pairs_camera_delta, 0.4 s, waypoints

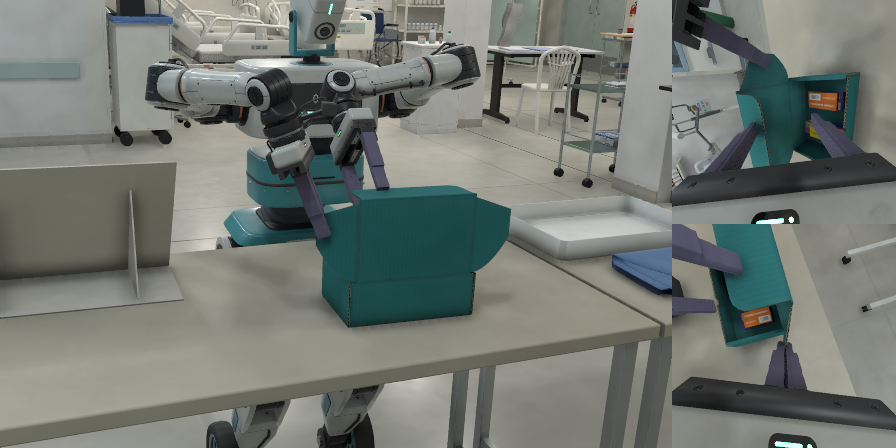R -23 10 1412, 34 91 25, -9 29 -95, 2. L 67 -46 1510, 25 87 -43, -29 49 83, 101. Base. Camera 607, 3 -96 -29

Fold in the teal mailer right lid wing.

R: position x=+0 y=-1 z=+0 rotation rx=+0.3 ry=+0.1 rz=+0.1 grip=-2 | L: position x=+4 y=+45 z=-4 rotation rx=+0.8 ry=+0.2 rz=+0.3 grip=-1 | base forward=+0 left=+0 turn_left=+0.0
